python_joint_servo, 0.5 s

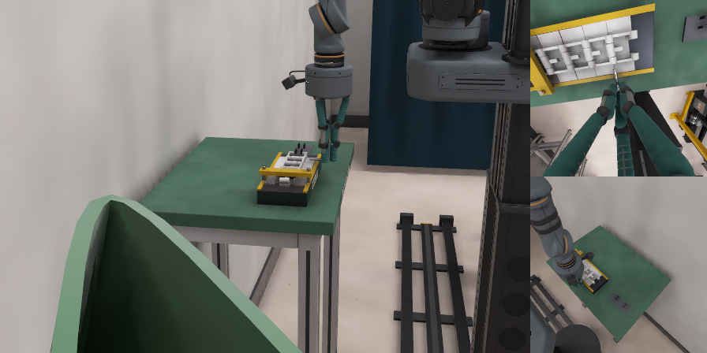R joints -82 96 40 140 79 0 54, 319 95 51, -1 0 -100, 55 -84 0, 8. Torso joints 906. Camera 174 1561 490, 18 -93 -31, -98 -19 -1
arm.servo_j([-1.433, 1.679, 0.704, 2.443, 1.374, -0.002, 0.944])
arm.gripper.move(0.008)
torso.move(0.906)

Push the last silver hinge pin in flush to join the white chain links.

arm.servo_j([-1.397, 1.640, 0.713, 2.429, 1.376, 0.005, 0.948])
arm.gripper.move(0.006)
